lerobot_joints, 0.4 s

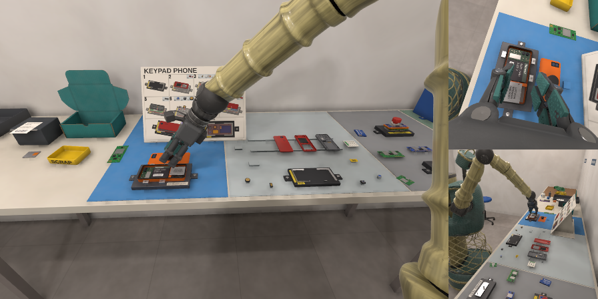R joints 150 17 22 114 16 -26 103, 709 -28 82, 19 56 -81, 95 -32 1, 46. Torso joints 424. Base. Camera 135 -26 469, 79 -24 -56, -29 -96 0
{"j1.pos": 150.2, "j2.pos": 17.3, "j3.pos": 21.7, "j4.pos": 113.5, "j5.pos": 15.5, "j6.pos": -25.8, "j7.pos": 103.3, "grip.pos": 41, "t1.pos": 423.7, "forward.pos": 0.0, "left.pos": 0.0, "turn_left.pos": 0.0}

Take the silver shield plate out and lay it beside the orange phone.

{"j1.pos": 149.6, "j2.pos": 18.5, "j3.pos": 22.0, "j4.pos": 114.3, "j5.pos": 13.9, "j6.pos": -27.5, "j7.pos": 100.6, "grip.pos": 41, "t1.pos": 423.7, "forward.pos": 0.0, "left.pos": 0.0, "turn_left.pos": 0.0}
